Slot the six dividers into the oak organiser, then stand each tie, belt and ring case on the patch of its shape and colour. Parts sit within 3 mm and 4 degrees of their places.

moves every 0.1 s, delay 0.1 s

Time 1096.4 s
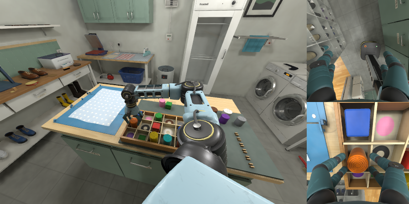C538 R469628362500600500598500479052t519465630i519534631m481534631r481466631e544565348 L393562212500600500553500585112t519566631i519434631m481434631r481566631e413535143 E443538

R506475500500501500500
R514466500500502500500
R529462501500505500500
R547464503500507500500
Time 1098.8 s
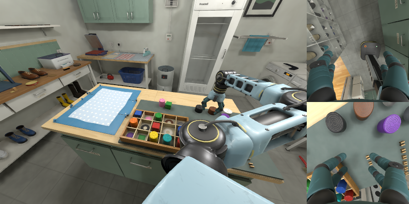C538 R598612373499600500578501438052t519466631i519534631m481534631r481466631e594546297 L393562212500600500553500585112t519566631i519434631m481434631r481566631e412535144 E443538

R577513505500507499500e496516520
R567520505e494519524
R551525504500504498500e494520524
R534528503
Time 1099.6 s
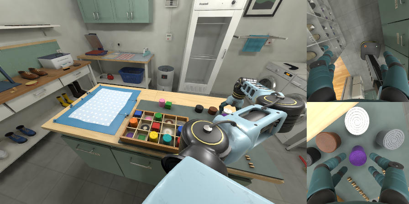C538 R625623375500600500574500432052t519466631i519534631m481534631r481466631e592556307 L393562212500600500553500585112t519566631i519434631m481434631r481566631e412535144 E443538

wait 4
R499500499
hold
hold
hold
R500499499
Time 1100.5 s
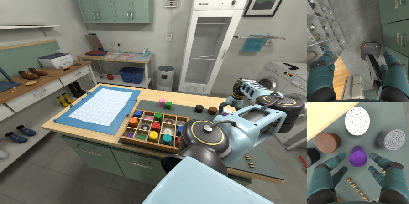C538 R625623375500600500574500432052t519466631i519534631m481534631r481466631e592556307 L393562212500600500553500585112t519566631i519434631m481434631r481566631e412535144 E443538

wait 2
R500506499
R500514499
R500518499
R499516499
R499511499
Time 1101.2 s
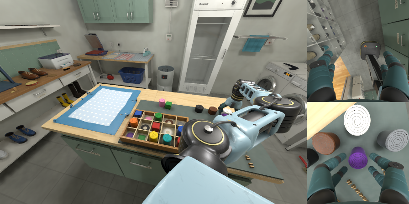C538 R625627375500600500574500432052t519466631i519534631m481534631r481466631e592558308 L393562212500600500553500585112t519566631i519434631m481434631r481566631e412535144 E443538

hold
hold
hold
hold
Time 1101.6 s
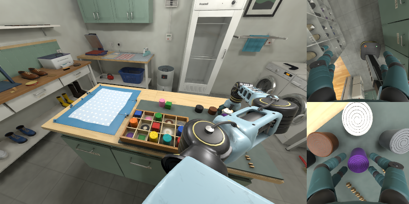C538 R624630375500600500574500432052t519466631i519534631m481534631r481466631e592558308 L393562212500600500553500585112t519566631i519434631m481434631r481566631e412535144 E443538

Rt500505500i500490500m500490500r500510500
hold
Rt500505500i500495500m500495500r500505500
Rt500505500i500495500m500495500r500505500
R500499499t500503500i500499500m500499500r500501500
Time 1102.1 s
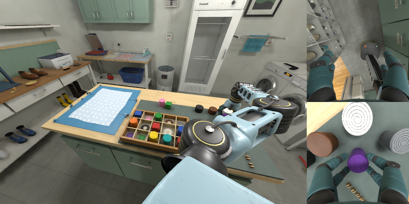C538 R624630375500600500574500432039t519471631i519527631m481527631r481473631e592559308 L393562212500600500553500585112t519566631i519434631m481434631r481566631e412535144 E443538

Rt500507498i500489497m500489497r500512497
Rt500513496i500478493m500478493r500523493
Rt500511496i500481494m500480494r500520493
R500495499m500482495r500518494
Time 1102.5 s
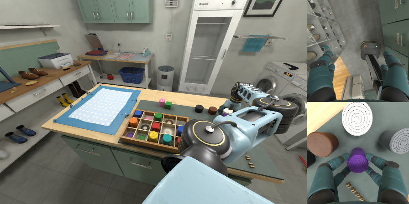C538 R625630375500600500574500432031t519475630i519523630m481524630r481476631e592559308 L393562212500600500553500585112t519566631i519434631m481434631r481566631e412535144 E443538

R500487499i500485495m500484495r500517494
R500477499t499507498i500486496m500485496r500516495
R500467499r500515495
R497459498i500487496m500486495
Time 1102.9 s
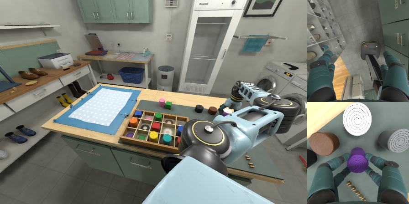C538 R625626375500600500574500432031t519476630i519523630m481524631r481476631e592556307 L393562212500600500553500585112t519566631i519434631m481434631r481566631e412535144 E443538

R491452497
R477451494t500509498i500484495m500483494r500518494
R459455491t500511497i500481493m500480493r500521492e506477474
R440464487t500513496i500478492m500478492r500523491
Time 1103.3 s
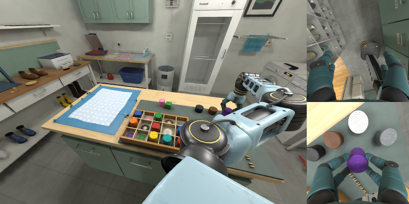C538 R621612374500600500574500432031t519475630i519523630m481524630r481476631e593548302 L393562212500600500553500585112t519566631i519434631m481434631r481566631e412535144 E443538

R426474485i500479492
R418484483t500512497r500522492
R414492482i500480493
R412497482e501493486
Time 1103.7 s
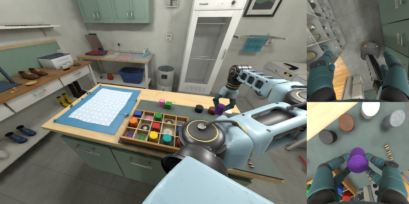C538 R599604370501600501574499432031t519476630i519523630m481523630r481477630e594542293 L393562212500600500553500585112t519566631i519434631m481434631r481566631e412535144 E443538

R412499481t499511497m500479492r500521492
R412500482t499510497i500481493m500480493r500520493
R412500482t499509498i500482494m500481494
R412501482r500519494
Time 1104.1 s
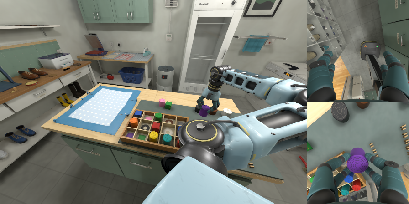C538 R572603365501600500574499432031t519476630i519523630m481523630r481476630e594540292 L393562212500600500553500585112t519566631i519434631m481434631r481566631e412535144 E443538

R412501482e494499526
R412500481m500482494
R412500482
R412500482i500483495
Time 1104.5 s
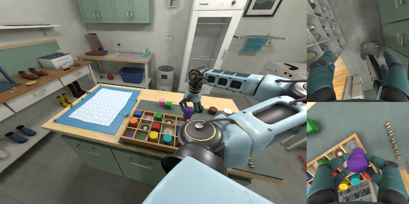C538 R545603360501600500574499432031t519476630i519523630m481523630r481476631e591539302 L393562212500600500553500585112t519566631i519434631m481434631r481566631e412535144 E443538

R412500482
R412500481e469515563
R412500481e462522566
R412500482t500509498i500484495m500483494r500518494
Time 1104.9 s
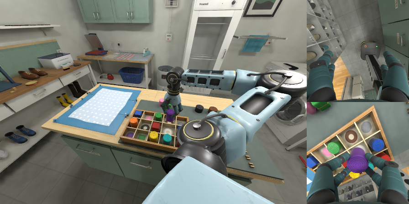C538 R518603354502600500574499432031t519476630i519523630m481523630r481476631e583542320 L393562212500600500553500585112t519566631i519434631m481434631r481566631e412535144 E443538

R412500482
R412503482
R412506481500500502500t499508498
R416513481m500484495
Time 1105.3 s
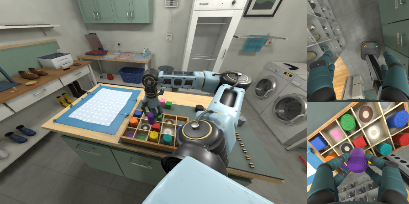C538 R492604349502600500574499432031t519476630i519523630m481523630r481476631e563554340 L393562212500600500553500585112t519566631i519434631m481434631r481566631e413535144 E443538

R423522482
R438532486e439532518
R457542490e459525508
R476545494e477516503
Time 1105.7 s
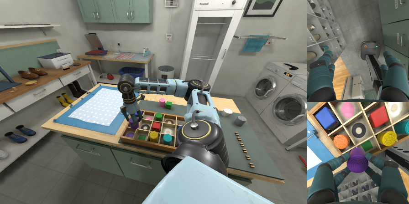C538 R469611344501600499574499432031t519475630i519523630m481523630r481476631e543565348 L393562212500600500553500585112t519566631i519434631m481434631r481566631e413535143 E443538

R489544496e490514500
R497538498
R500530499
R501521500
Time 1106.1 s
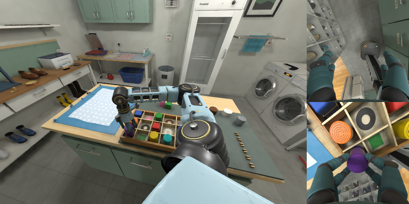C538 R464624343500600500574499432031t519475630i519523630m481523630r481476631e541569348 L393562212500600500553500585112t519566631i519434631m481434631r481566631e413535143 E443538

R501512500
hold
hold
hold
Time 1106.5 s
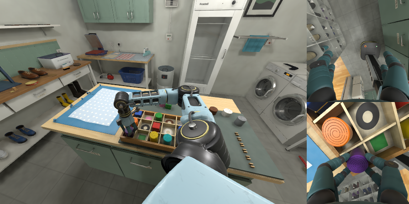C538 R464628343500600500574500432031t519475630i519523630m481523630r481476631e541570347 L393562212500600500553500585112t519566631i519434631m481434631r481566631e413535144 E443538

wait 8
Rt500504499i500492498m500492498r500509498
Rt501500500i500499500m500499500r500499500
Rt500498500i500502500m500502500r500498500
Rt500496500i500504500m500504500r500496500
Rt499492500i500509500m500509500r500492500
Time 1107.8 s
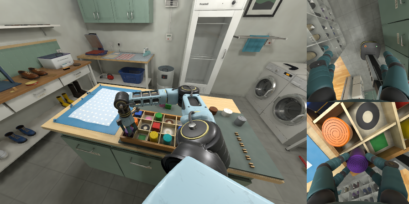C538 R464628343500600500574500432036t519473630i519525631m481526631r481473631e541570347 L393562212500600500553500585112t519566631i519434631m481434631r481566631e413535144 E443538

Rt499491500i500511500m500510500r500491500
Rt500495500i500508500m500507500r500494500
R501499499i500503500m500503500
R502494500
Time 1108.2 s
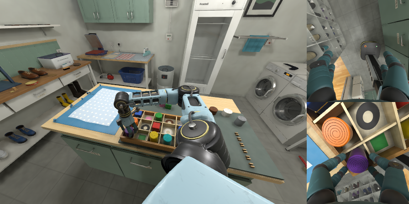C538 R464628343500600500574500432052t519466630i519534631m481534631r481466631e541570347 L393562212500600500553500585112t519566631i519434631m481434631r481566631e413535144 E443538

R503486501500502500500
R506478507500506500500
R512471515500511500500
R522470528500518500500
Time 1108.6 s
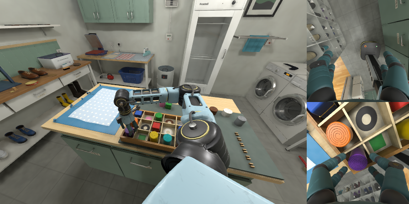C538 R466623345500600500570500429052t519466630i519534631m481534631r481466631e542568347 L393562212500600500553500585112t519566631i519434631m481434631r481566631e413535144 E443538

R531471541500524500500
R540478552500529500500
R545484560500532500500
R548491564500533500500
